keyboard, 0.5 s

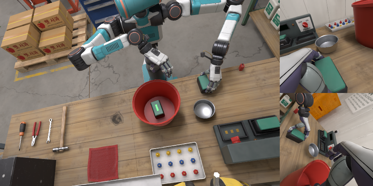R -49 738 460, -2 92 -38, 93 -13 -35, 76, tips 15 2 122, 21 93 122, 4 93 123, -13 94 120, -28 93 103. L 188 958 478, -42 91 -6, -14 0 99, 93, tips 16 8 122, 21 -104 119, 4 -102 122, -13 -108 119, -28 -99 100. Camera 1001, -20 89 42, 98 22 0

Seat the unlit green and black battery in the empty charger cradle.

R> a1 L> r33 x13 thumb 0 -1 0
